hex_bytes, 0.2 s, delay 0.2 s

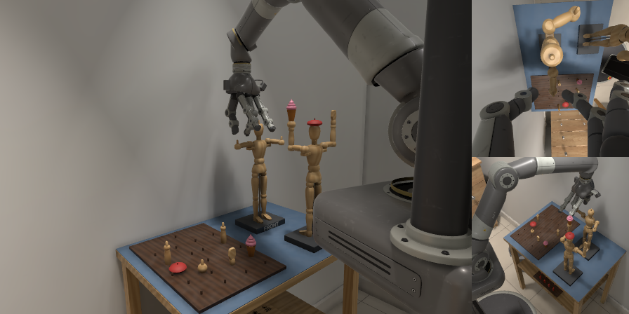R 15 101 1041, -4 100 -4, 56 -1 -83, 44, tips 0 -35 176, 30 118 162, 0 32 178, -30 124 157. Camera 454, -1 19 98, 100 3 0

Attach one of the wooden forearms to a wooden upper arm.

5E48118D97A477F637B5D800800800800800800800800800800800800
